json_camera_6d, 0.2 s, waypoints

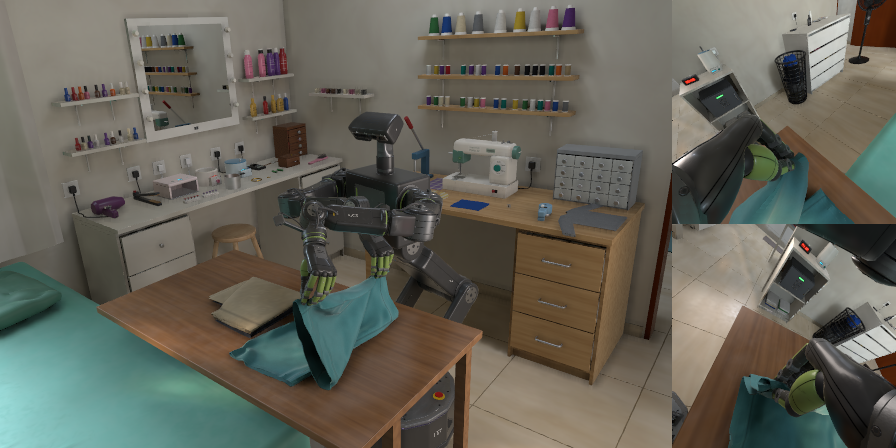R 147 152 1645, 6 94 34, 56 25 -79, 2, tips 14 29 124, 21 46 124, 2 47 125, -13 47 122, -27 49 109. L -75 187 1313, -27 96 10, -48 -23 85, 0, tips 14 -37 126, 21 -50 126, 5 -52 126, -13 -47 122, -28 -49 110. Base. Camera 1644, -5 -94 -34
{"right": {"position": [0.147, 0.152, 1.645], "rotation": [0.824, -0.233, 0.517, 0.564, 0.247, -0.788], "gripper": 0.002, "thumb": [0.014, 0.029, 0.124], "index": [0.021, 0.046, 0.124], "middle": [0.002, 0.047, 0.125], "ring": [-0.013, 0.047, 0.122], "little": [-0.027, 0.049, 0.109]}, "left": {"position": [-0.075, 0.187, 1.313], "rotation": [-0.833, -0.178, -0.524, -0.484, -0.225, 0.846], "gripper": 0.000, "thumb": [0.014, -0.037, 0.126], "index": [0.021, -0.050, 0.126], "middle": [0.005, -0.052, 0.126], "ring": [-0.013, -0.047, 0.122], "little": [-0.028, -0.049, 0.110]}, "base": [0.000, 0.000, 0.000]}

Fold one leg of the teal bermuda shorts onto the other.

{"right": {"position": [0.147, 0.152, 1.645], "rotation": [0.824, -0.232, 0.517, 0.564, 0.248, -0.788], "gripper": 0.000, "thumb": [0.018, 0.057, 0.114], "index": [0.019, 0.032, 0.118], "middle": [0.005, 0.040, 0.121], "ring": [-0.013, 0.047, 0.122], "little": [-0.028, 0.049, 0.109]}, "left": {"position": [-0.075, 0.187, 1.313], "rotation": [-0.833, -0.178, -0.524, -0.484, -0.225, 0.845], "gripper": 0.000, "thumb": [0.016, -0.056, 0.120], "index": [0.020, -0.041, 0.122], "middle": [0.004, -0.048, 0.123], "ring": [-0.013, -0.048, 0.122], "little": [-0.028, -0.049, 0.110]}, "base": [0.000, 0.000, 0.000]}
